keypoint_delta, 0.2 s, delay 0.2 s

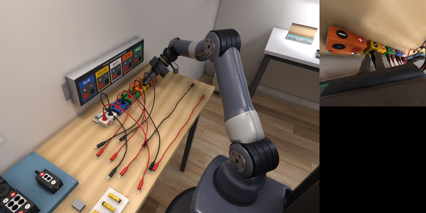R -30 577 849, -63 71 -31, 43 0 -90, 17. Base. Camera 625, 4 66 75, 100 -7 0

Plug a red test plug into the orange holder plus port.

R506489502497500509505501494 B500500500
